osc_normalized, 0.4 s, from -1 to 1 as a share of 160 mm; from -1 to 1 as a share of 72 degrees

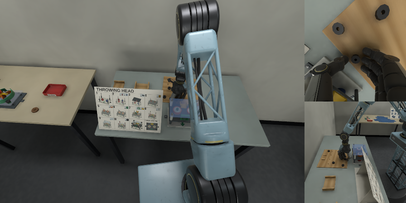R 694 -79 851, 0 0 -100, 59 -80 0, 37, tips 0 -31 176, 30 29 178, 0 29 178, -30 29 178. Base. Camera 14 194 1714, 61 -8 -79, -12 -99 0

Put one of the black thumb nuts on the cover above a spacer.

[0.004, 0.003, 0.022, 0.000, 0.000, 0.000, 0.73, 0.000, 0.042, -0.002, 0.000, -0.044, 0.002, 0.000, -0.035, 0.000, 0.000, -0.035, -0.001, 0.000, 0.000, 0.000]
